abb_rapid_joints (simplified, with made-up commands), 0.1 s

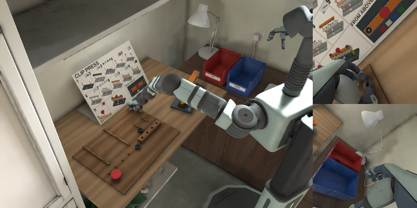R joints 171 67 44 117 79 -12 -45, 428 -349 317, 0 0 -100, 100 0 0, 81, tips 13 -10 103, 18 89 104, 3 90 105, -11 90 102. L joints 108 31 23 72 30 6 -9, 622 398 11, 0 0 -100, -84 -54 0, 10, tips 14 -23 91, 15 -54 92, 5 -37 54, -8 -35 49. Torso joints 753. Base. Camera -394 822 1091, 64 -35 -69, -48 -88 0
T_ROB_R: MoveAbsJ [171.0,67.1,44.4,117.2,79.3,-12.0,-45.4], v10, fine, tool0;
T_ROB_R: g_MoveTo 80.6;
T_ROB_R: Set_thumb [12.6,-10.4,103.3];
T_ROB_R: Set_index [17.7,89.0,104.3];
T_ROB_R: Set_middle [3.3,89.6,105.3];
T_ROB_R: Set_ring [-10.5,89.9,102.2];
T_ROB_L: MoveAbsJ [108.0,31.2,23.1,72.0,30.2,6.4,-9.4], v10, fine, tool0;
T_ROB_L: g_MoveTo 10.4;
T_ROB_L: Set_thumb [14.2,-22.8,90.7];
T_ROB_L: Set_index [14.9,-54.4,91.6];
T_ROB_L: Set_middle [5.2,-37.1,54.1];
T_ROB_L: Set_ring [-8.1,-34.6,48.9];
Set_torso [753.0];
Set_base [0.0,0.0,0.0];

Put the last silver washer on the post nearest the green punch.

T_ROB_R: MoveAbsJ [171.1,67.3,44.4,117.3,79.4,-12.0,-45.4], v10, fine, tool0;
T_ROB_L: MoveAbsJ [112.6,31.6,22.8,75.0,32.5,5.5,-9.3], v200, fine, tool0;
T_ROB_L: g_MoveTo 0.0;
T_ROB_L: Set_thumb [14.2,-26.2,89.1];
T_ROB_L: Set_index [15.6,-49.8,89.9];
T_ROB_L: Set_ring [-8.1,-35.1,48.6];
Set_base [0.1,-0.1,0.0];
